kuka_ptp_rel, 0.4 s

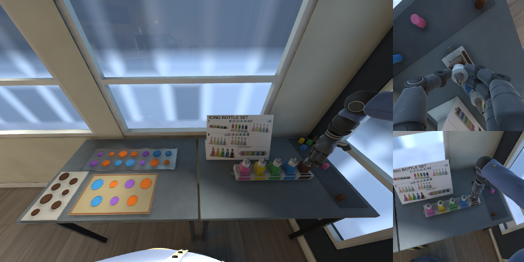R joints 113 61 -125 104 -73 7 -27, 706 -501 921, -1 -1 -100, -92 39 1, 24, tips 0 -24 175, 15 21 177, -15 24 178. Torso joints 703. Base. Camera 138 10 1527, 73 17 -66, 23 -97 -1

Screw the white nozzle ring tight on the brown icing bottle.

PTP_REL {A1 -0.77, A2 0.59, A3 1.25, A4 0.16, A5 -0.58, A6 -0.38, A7 39.82}
GRIP(9.2)
SET_thumb({thumb_x 0.0, thumb_y -1.0, thumb_z 0.0})
SET_index({index_x 0.0, index_y 1.0, index_z 0.0})
SET_middle({middle_x 0.0, middle_y 1.0, middle_z 0.0})
